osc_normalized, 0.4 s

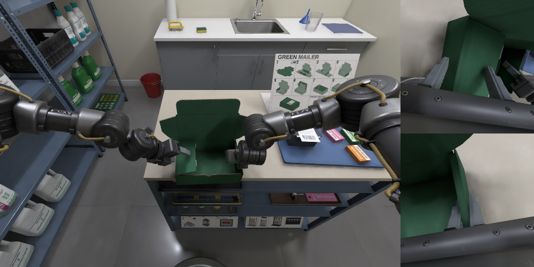R 537 -150 910, 49 2 -87, 4 -100 0, 9. L 511 80 965, 36 -49 -79, 3 -84 54, 65. Base. Head 0 48. Camera 128 0 1522, 67 0 -74, 0 -100 0

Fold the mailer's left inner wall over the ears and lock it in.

[0.000, 0.000, 0.000, 0.000, 0.000, 0.000, 1.00, 0.003, -0.011, -0.018, 0.129, -0.015, -0.001, -0.10, 0.000, 0.000, 0.000, 0.000, 0.000]
